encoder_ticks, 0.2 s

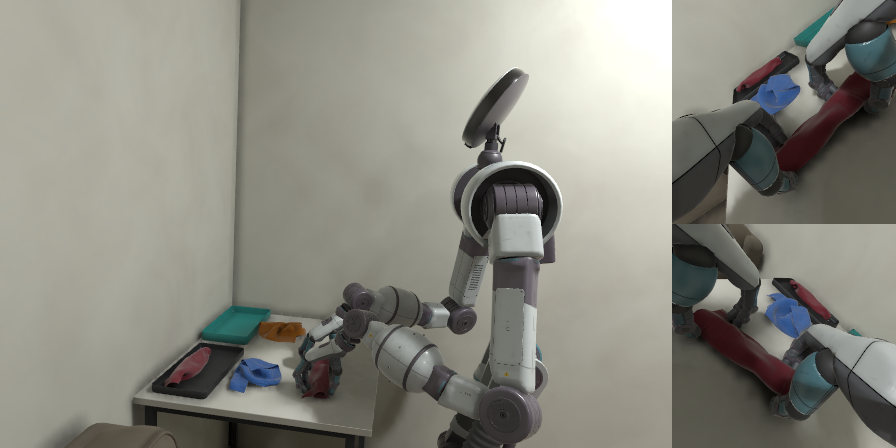R joints 12 16 -30 115 6 -72 15, 516 -25 20, 0 0 -100, 94 35 0, 54, tips 22 22 153, 30 96 154, 6 98 154. L joints 5 25 -25 121 1 -73 32, 489 134 20, 0 0 -100, -100 5 0, 56, tips 22 -23 153, 30 -98 155, 6 -101 154. Torso joints 553. Base. Camera 266 1400 704, 16 -98 -14, -98 -17 6
2181,2230,1708,3358,2115,1232,2219,54,22,22,153,30,96,154,6,98,154,2106,2330,1762,3430,2064,1223,2412,56,22,-23,153,30,-98,155,6,-101,154,553,0,0,2048

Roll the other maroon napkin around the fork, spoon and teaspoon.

2181,2230,1708,3355,2113,1233,2219,36,22,34,151,30,86,154,6,92,154,2107,2330,1761,3429,2063,1224,2412,36,22,-35,151,30,-88,154,6,-94,153,553,0,0,2048
